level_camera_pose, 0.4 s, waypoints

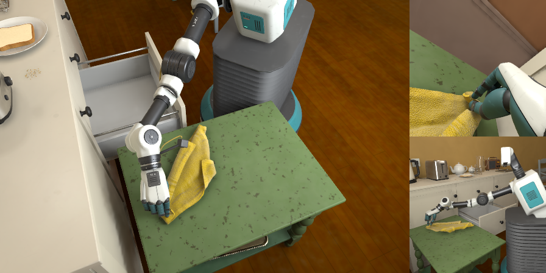R -115 812 339, 9 94 -33, 21 -34 -92, 0, tips 14 34 125, 16 52 126, 7 44 68, -10 41 61, -21 40 55. Camera 1383, 0 80 60, 100 0 0
R471703335509594467521466408000t500500500i500500500m500500500r500500500l500500500

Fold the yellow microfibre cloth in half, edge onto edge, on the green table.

R471705333507594466519465408000t501508498i501493497
